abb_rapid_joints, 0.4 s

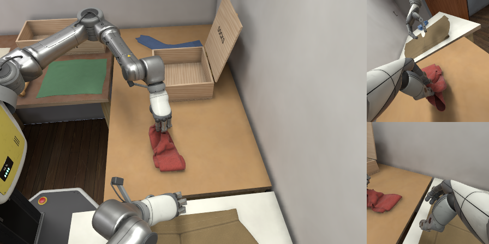R joints 83 79 -81 110 -95 37 -118, 600 -171 931, -3 47 -88, 100 6 0, 53, tips 13 16 134, 25 85 135, 6 85 135, -11 86 131. L joints 76 67 -71 116 102 -50 -15, 600 147 886, 0 0 -100, -24 97 0, 0, tips 16 -39 136, 24 -54 136, 7 -55 136, -12 -52 132. Torso joints 587. Base. Camera 621 -522 1697, 7 65 -76, 100 -9 1
T_ROB_R: MoveAbsJ [83.0,78.9,-81.1,110.2,-95.2,37.2,-118.5], vmax, fine, tool0;
T_ROB_R: g_MoveTo 52.8;
T_ROB_R: Set_thumb [12.9,16.1,134.1];
T_ROB_R: Set_index [25.1,85.0,134.9];
T_ROB_R: Set_middle [6.5,85.3,135.0];
T_ROB_R: Set_ring [-11.3,86.3,131.2];
T_ROB_L: MoveAbsJ [76.4,67.1,-70.5,115.7,102.1,-50.0,-15.0], vmax, fine, tool0;
T_ROB_L: g_MoveTo 0.0;
T_ROB_L: Set_thumb [16.4,-38.5,135.8];
T_ROB_L: Set_index [24.4,-53.9,135.5];
T_ROB_L: Set_middle [6.8,-54.5,136.3];
T_ROB_L: Set_ring [-11.6,-51.8,131.7];
Set_torso [586.7];
Set_base [0.0,0.0,0.0];

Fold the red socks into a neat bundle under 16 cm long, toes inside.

T_ROB_R: g_MoveTo 53.1;
T_ROB_R: Set_thumb [13.4,16.2,134.1];
T_ROB_R: Set_index [25.1,85.1,134.9];
T_ROB_R: Set_middle [6.4,85.1,134.9];
T_ROB_R: Set_ring [-11.2,85.6,131.2];
T_ROB_L: MoveAbsJ [81.5,60.4,-72.1,112.4,100.1,-56.1,-10.6], vmax, fine, tool0;
T_ROB_L: Set_thumb [19.3,-59.2,128.7];
T_ROB_L: Set_index [22.4,-45.2,132.3];
T_ROB_L: Set_middle [6.0,-49.2,133.2];
T_ROB_L: Set_ring [-11.6,-52.1,131.7];
